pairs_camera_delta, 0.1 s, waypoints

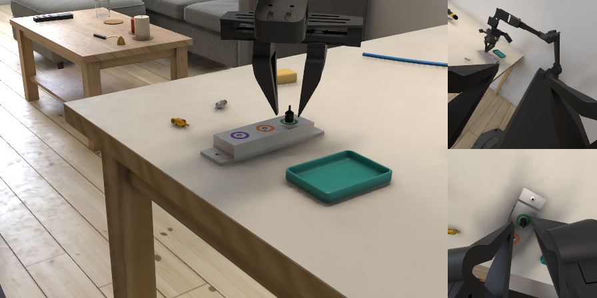R 73 -49 696, 0 91 41, 98 9 -20, 24. L -328 -265 722, 76 37 -53, -58 4 -81, 66. Camera 275, 0 -92 -40

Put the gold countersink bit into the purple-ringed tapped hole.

R: position x=-18 y=-26 z=-5 rotation rx=+3.3 ry=-6.6 rz=-1.8 | L: position x=+0 y=+0 z=+0 rotation rx=+0.0 ry=+0.2 rz=+0.0
